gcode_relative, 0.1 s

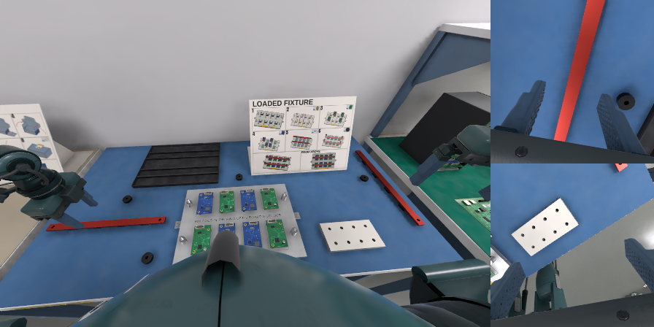R 266 -446 269, 0 0 -100, -39 -92 1, 110. L 381 429 99, 0 0 -100, 100 -3 0, 58. Base. Camera 110 -8 537, 69 -7 -72, -10 -99 0

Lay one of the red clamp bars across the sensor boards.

T2 G91 G1 X0.5 Y-3.3 Z-12.8 A0.0 B0.0 C-0.2 S58.0
